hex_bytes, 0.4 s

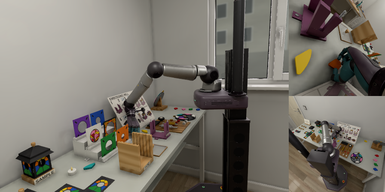R -97 483 1159, -16 98 -7, 42 0 -91, 19, tips 17 22 107, 17 69 108, 7 44 68, -10 40 61, -21 39 55. Base. Camera 485, -1 18 98, 100 6 0

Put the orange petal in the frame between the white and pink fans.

7F17FC783800800800F448008008008027F37FD8008017C980280B7D98058107E2800800800
